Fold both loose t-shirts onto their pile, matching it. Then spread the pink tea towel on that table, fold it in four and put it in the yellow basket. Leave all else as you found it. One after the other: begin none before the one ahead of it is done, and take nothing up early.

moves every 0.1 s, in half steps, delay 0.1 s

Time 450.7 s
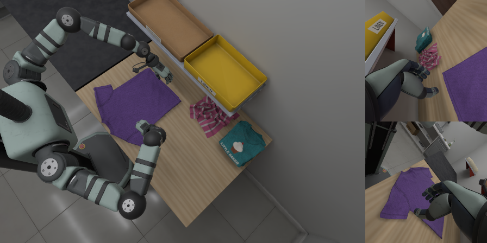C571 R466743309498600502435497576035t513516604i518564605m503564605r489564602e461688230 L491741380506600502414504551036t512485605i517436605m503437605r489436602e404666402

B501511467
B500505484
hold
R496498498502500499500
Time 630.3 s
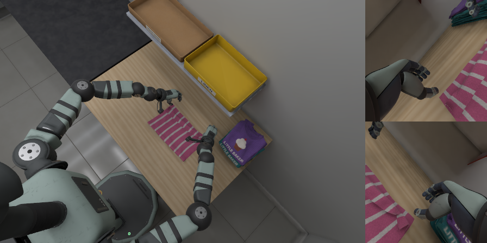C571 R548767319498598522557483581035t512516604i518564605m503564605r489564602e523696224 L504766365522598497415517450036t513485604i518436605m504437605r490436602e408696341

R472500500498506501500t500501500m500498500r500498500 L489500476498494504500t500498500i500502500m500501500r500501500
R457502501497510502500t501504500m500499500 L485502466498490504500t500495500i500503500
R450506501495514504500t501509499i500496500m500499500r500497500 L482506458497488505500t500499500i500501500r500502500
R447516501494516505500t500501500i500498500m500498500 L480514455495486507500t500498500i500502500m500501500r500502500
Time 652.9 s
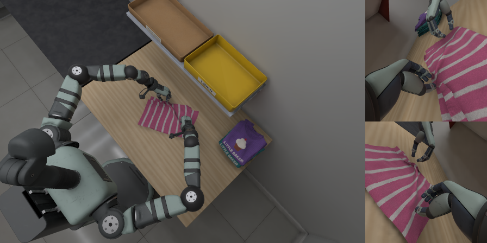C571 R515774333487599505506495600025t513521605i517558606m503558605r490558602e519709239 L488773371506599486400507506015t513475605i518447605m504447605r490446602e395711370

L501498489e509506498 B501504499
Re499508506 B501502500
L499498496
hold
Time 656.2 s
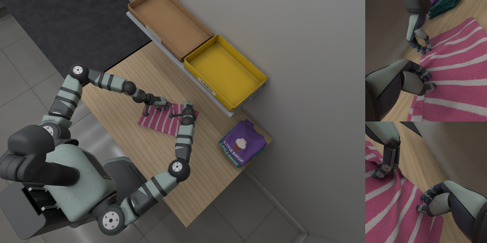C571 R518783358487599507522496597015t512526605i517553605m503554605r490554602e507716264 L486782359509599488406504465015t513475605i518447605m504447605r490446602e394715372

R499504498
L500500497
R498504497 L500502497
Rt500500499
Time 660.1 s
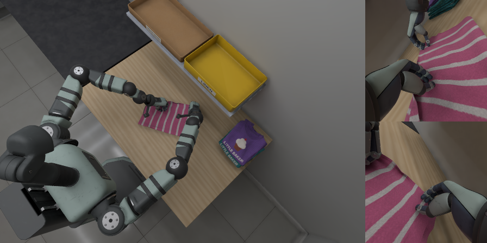C571 R528783357487599507522496598017t514525604i517554605m503555605r490554602e505718268 L486783359510599488406505465007t513471604i518452605m504450605r490454602e395715371

hold
hold
hold
Rm500501500
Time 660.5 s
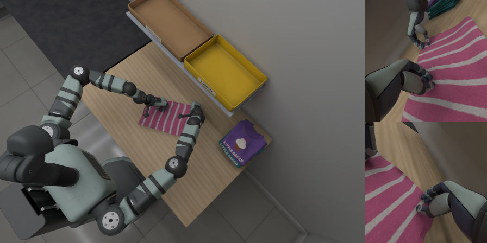C571 R529783357487599507522496598016t512525604i517554605m503554606r490554602e504718268 L486783359510599488406505465008t513471604i518452605m504450605r490455602e395715371

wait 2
R502506496499500498500t497498500i500501500m499502500r500501500 L496508498t500502501
R500504497499496498500 L494508492500496503500t499503500i500498500m500499500r500498500
R498504497500492500500t496497500 L490508487500492503500t500504500i500495500m500497500r500493500
R494504499500490500500m500501500 L488508482501490502500t500505500i500494500m500496500r500491500
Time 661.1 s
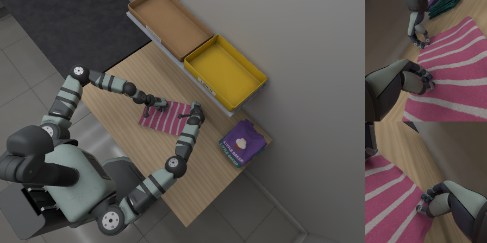C571 R529783358487599506520496598018t512525604i517555605m503555605r490555602e504718269 L486783358509599489407505464009t513471604i518451605m504449605r490453603e395715371

R492504499500488500500t497498500 L487508480500488500500t500505501r500492500
R489504499500488500500t498498500 L487506477498488501500t500505501m499499501
R487502500500486500500m501500500 L486506476500486503500t500506502r500496499
R484502500500484500500t500499500 L484506474500486503500r500499500
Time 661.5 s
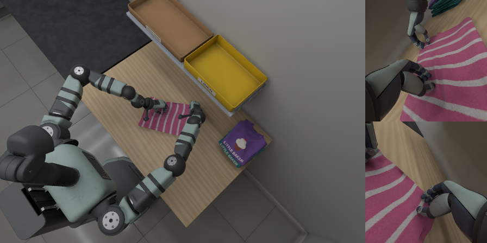C571 R527783358486599505511496599019t510523604i517555605m503555605r490555602e502718270 L484783355511599490410505456016t513473604i518445605m503444605r490444602e396715371

R484502500500484500500t501498500 L486506473498486501500t500505501r500501500
R483502501500484500500t502503500i500498500m500499500r500496500 L485508471498484501500t500506501
R482502499500484500500t502508499i500495499m500498500r500494500 L485508468501484502500m500501500
R479502499500482500500t502511497i500494498m500497499 L487506467501484502500t500506501
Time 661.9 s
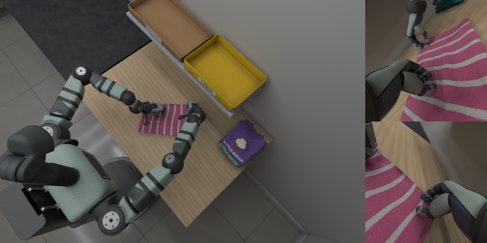C571 R524783359486599503499496600017t512524604i517554605m504555605r490553602e500719273 L482783350512599491416505446017t512475604i518445605m503445605r490444602e400713370

R479500499500482500500t501508498 L487506467498482501500m501501500
R476500499500482500500t501502500i500499500m500499500r500498500 L487506467498482501500t500507501
R476500499500480500500t500497502i500502501m500501501 L487506464498482501500
R475500497500480500500t500496502 L487506464500482500500t501506501m500500501
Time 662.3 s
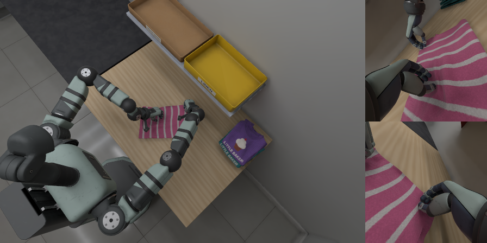C571 R519783360486599501484497599007t513531603i517550604m504552604r490548602e498720275 L479783343513599492425504434017t512476604i518445605m504446605r490445602e407712367

R473500496500482500500i500501501m500500501r500499500 L487506464500482500500t501506501
R472500494500482500500 L489506463501482502500
R472500494501482502500r500498500 L490506465500482503500
R472500494501482502500i500499500 L490506465498484501500m500499500
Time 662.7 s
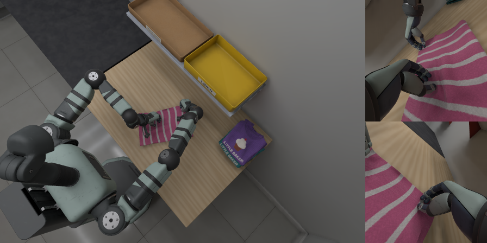C571 R515783359486599499472496596009t513529604i517551605m504551605r490547602e497719276 L478783337513599495433505425018t513476604i518445605m504447605r490445602e418709360

R472500494500482500500 L490506465500484500500m500498500
R471500492500482500500r500499500 L490506465500482500500
R471500492498482501500 L491506466498482501500
R475500491500484500500 L492506468498484501500
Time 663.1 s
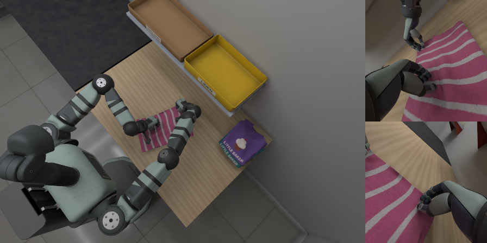C571 R509783359486599498459496591009t513529604i517550605m504551605r490546602e496719277 L476783331514599496444505418018t513476604i518445605m504446605r490445602e428703350

R474500493500484500500t500499500 L494508469500486500500
R474500490500486500500 L493508472500486500500m499499501
R475500491500486500500 L493508472498486501500t499507502
R478500492500488500500 L494508474498488501500
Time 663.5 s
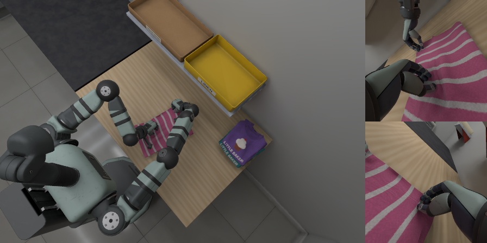C571 R504783357486599496449497586009t513529604i517550605m504551605r490546602e496718277 L475783326515599498453505412017t513475604i518445605m503445605r490445602e435697340

R480500491500490500500 L494508474498488501500m500499501
R483500491500490500500 L494506477498490501500t500508501
R485500494500492500500 L495506481498492501500t500509501
R489500496
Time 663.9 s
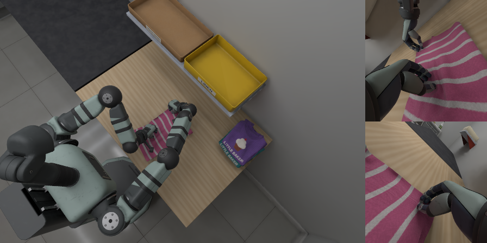C571 R500783356487599494441497581009t513528604i517550605m504551605r490546602e496716277 L475783322514599499461505408018t513475605i518445605m503445605r490445602e438695333

R495500497500498500500 L497504492
L496504495500500500500
Lm501499501
Lt499507501
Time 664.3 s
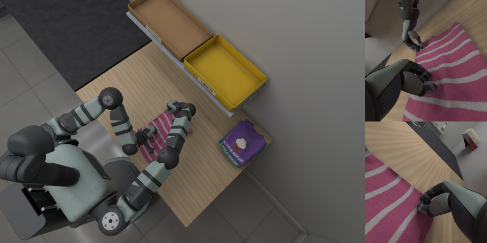C571 R500783356487599494441497580009t513528604i517550605m504551605r490545602e496716277 L475783321514599499461505408019t513477605i518445605m503446605r490445602e438694332

L498506494498498501500t499508501i500499500m500498501r500499500
R496502501500498500500 L498504494498494501500m500497501
R494502502 L498504494500490500500
R494502502500496500500 L496504495500488500500
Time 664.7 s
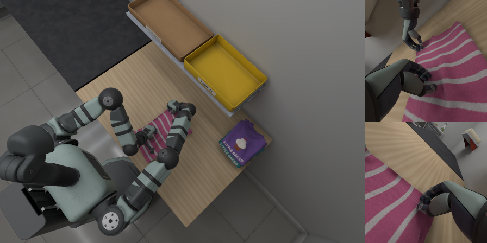C571 R499783356487599494440497580010t513528604i517550605m504551605r490545602e495717277 L475783321514599500464505407021t513478605i518445605m504445606r490444602e439694331

R494502502 L496504495500488500500m500498500
R492502503500496500500m500501500 L496502495500488500500
R492502503500496500500 L496502495498488501500
R492502503500496500500 L498504497498488501500t499505500
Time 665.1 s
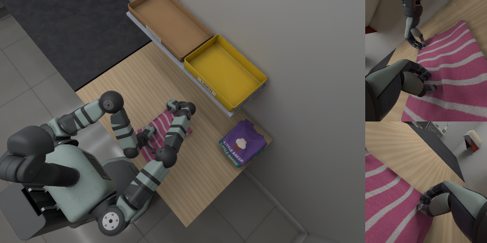C571 R499783357487599494438497578010t514528604i517550605m504551605r490545602e493718279 L474783321514599501474505404023t512479605i518444605m504443606r490444602e440693327

R492502503500496500500t499500500 L498504497500488500500m499501500
R492502503 L496502495500488500500t500504500
R492502503501496502500 L496502495500488500500t500503500
Lt501499500i500501500m500501499r500502500
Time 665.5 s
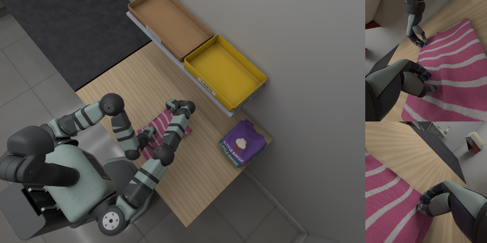C571 R498783358487599493436497577011t514527604i517550605m504551604r490545602e490720281 L474783320514599502481505402024t512480605i518444605m503443606r490444602e441692324

Lt501493499i500503499m500503499r500505500
Lt501489498i500505499m500504499r500506500
hold
Lt500495499
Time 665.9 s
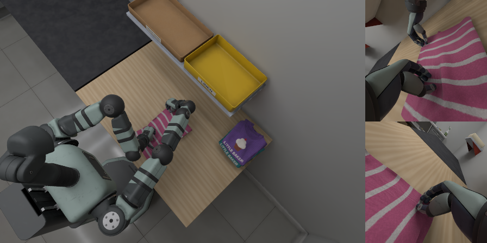C571 R498783358486599493435496576011t515527604i517550605m504551605r490545602e490721281 L474783320514599503483505402013t513472603i518448604m503446605r490449602e441692324

Lt500500501r500502500
L499502498t499508502i500495501m500498501r500494500
B498499501
Lm501497501 B489497504
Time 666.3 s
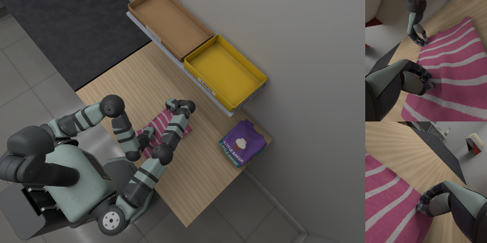C571 R497783358486599493435496576011t514527604i517550605m504551605r490545602e490721281 L474783320514599503483505402015t513473604i518445605m503446605r490445602e441692324

Lt500506501 B474492510
Lt499507501 B460487516
R486502486 B452484519
Lt498507501 B452484518
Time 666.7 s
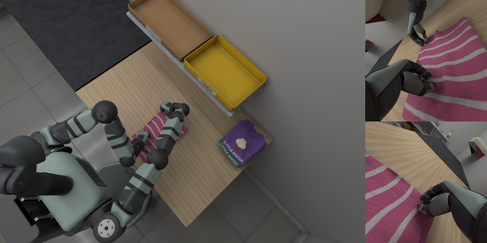C571 R485783349487599493432496573010t513528604i517550605m504551605r490545602e481720271 L463783309514599504487505401020t513476604i518444605m504443605r490444602e430692311

Lm499500500 B459487515
B473491510
Lm499500500 B489496504
Lm500501500
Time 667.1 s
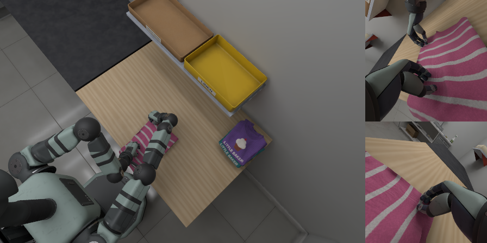C571 R474783338487599493430496571010t513528604i517550605m504551605r490545602e473722262 L454783299514599504490505401022t513478605i518444605m503443605r490444602e421693301

hold
hold
Lt501499500
Lt501498500
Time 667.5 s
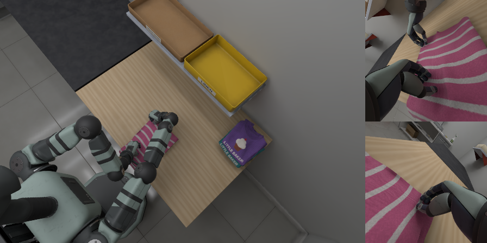C571 R475783340487599492430496571010t514528604i517550605m504551604r490545602e473721263 L455783300514599503490505401024t512480605i518444605m503444605r490444602e421692302

Lt501497500
Lt501497500
Lt501497500
Lt501497500
R499498498 L500498500500500500500t501497500
R499490498e498496501 L500492500e500492503
R498478497e498480501 L497478500e501480502
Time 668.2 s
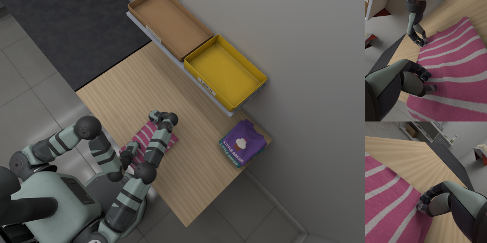C571 R475783340487599492430496571010t514528604i517550605m504551605r490545602e473720262 L455783300513599503490504401020t513477605i518444605m503444605r490444602e421691302

R496460495e498466501 L496462498t500500499e500464500
R495448494t499497500i500503500m500502500r500509500e500458500 L498448497t500501500e497454500
R496446495t500496500i500505500m500503500r500510500e500456500 L498448497e497454502
R498450497e498458501 L497452500e498456504
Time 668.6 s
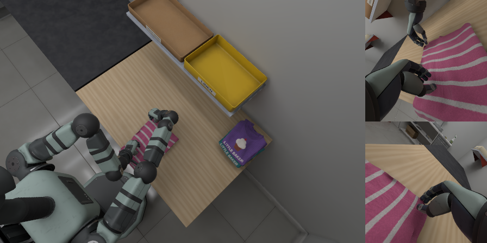C571 R475774340487599492430496571013t513526604i517551605m504553605r490550602e474711262 L455774300514599503490505401020t513476604i518444605m503444605r490444602e421682301

R498454497e497462502 L497454500e500456503
R496458495e497464502 L499456498e500458503
R496458495e497464502 L499458498e501460502
R498456494e497462502 L499458498e501460502
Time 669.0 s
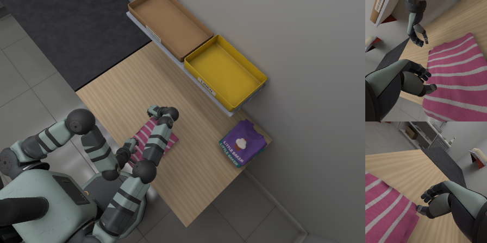C571 R475764340487599492430496571018t513524604i517555605m504554605r490555602e474701262 L455764300513599503490504401020t513477605i518444605m503444605r490444602e421672301

R498456494e495464504 L499458498e501460502
R498466497e492472503 L499466498e502468503
R496480498e492486503 L497480500e502482503
R496494495e494500502
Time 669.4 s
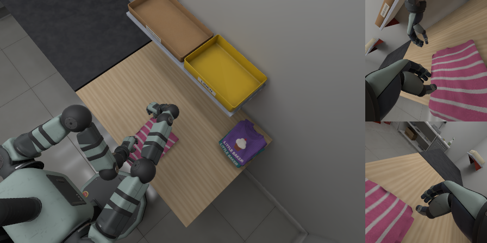C571 R475756340487599492430496571018t513524604i517555605m504554605r490555602e474694262 L455756300513599503490505401020t513477605i518444605m503444605r490444602e421665301

hold
L499498498
hold
hold
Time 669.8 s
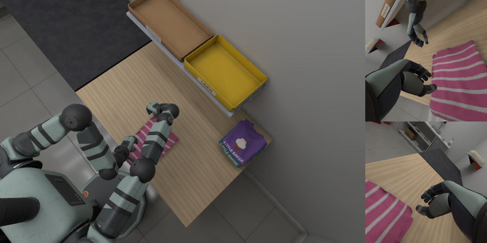C571 R475756340487599492430496571018t513524604i517555605m504554605r490555602e474694262 L455756300513599503490504401020t513477605i518444605m503444605r490444602e421665301

B496501498
B484503493
B468505487
B456507483
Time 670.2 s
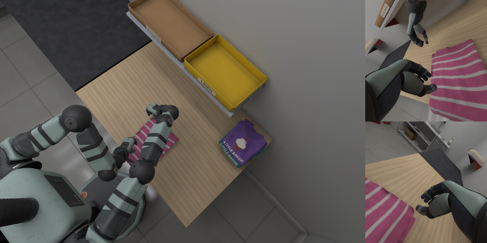C571 R474757336486599492431496572018t513524604i517555605m504554605r490555602e469693256 L452757296513599502489504401020t513477605i518444605m503444605r490444602e418665297

B452508481
B456507482
B469505487
B487503494
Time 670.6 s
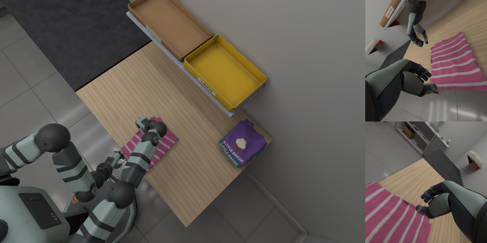C571 R461755317487599494435496576018t513524604i517555605m504554605r490555602e456694241 L438755279514599503483505402020t513477605i518444605m503444605r490444602e406665284

hold
hold
hold
hold
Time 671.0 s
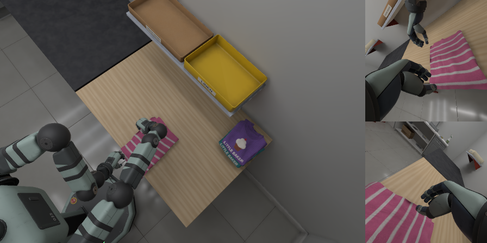C571 R464757319486599493435496576018t513524604i517555605m504554605r490555602e455694241 L441757281513599502483504401020t513477605i518444605m503444605r490444602e406665284

hold
hold
hold
hold
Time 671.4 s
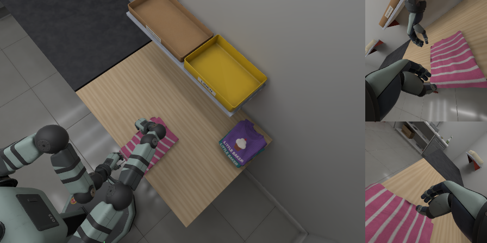C571 R463756318486599493435496576018t513524604i517555605m504554605r490555602e455694241 L439756280514599502483505402020t513477605i518444605m503444605r490444602e406665284

hold
R500498490500506500500m500501500 L495498504502506499500t500501500
R502496486503510500500t500499500i500501500r500501500 L490500510500512497500t500502500i500498500m500499500r500499500e490486510
R507496479503516500500 L489502519500520497500r500498500e483474514
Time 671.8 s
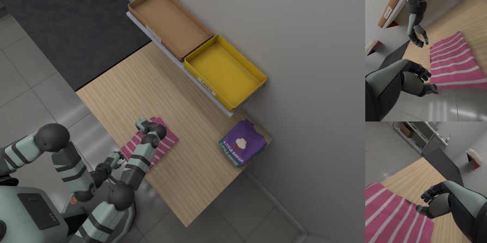C571 R463756317486599494438496578019t513524604i517555605m504555605r490555602e459691239 L439756281515599502479505402021t513478605i518444605m503444605r490444602e405664285

R509500475501522502500t500498500i500502500m500502500r500502500 L489502524500526497500m500499500e478468515
R509500470501526502500 L487504528501530494500t500502500i500498500m500498500r500498500e476472521
R507502467504526502500t500497500i500502500m500503500r500502500 L485506530501532494500t500501500i500499500e474476531
R507502464504528502500r500502500 L484506531501534494500t500502500i500498500m500497500r500498500e469486545
